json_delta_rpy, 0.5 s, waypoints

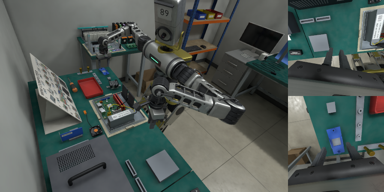R 260 -453 60, 0 0 -100, 100 9 0, 64. L 340 330 218, 0 0 -100, -34 -94 0, 21. Base. Camera 677 675 777, -47 -60 -64, -84 52 13

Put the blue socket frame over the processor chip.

{"right": {"position": {"x": 2.4, "y": 1.8, "z": -39.3}}, "left": {"position": {"x": 0.1, "y": 0.0, "z": 0.1}}}
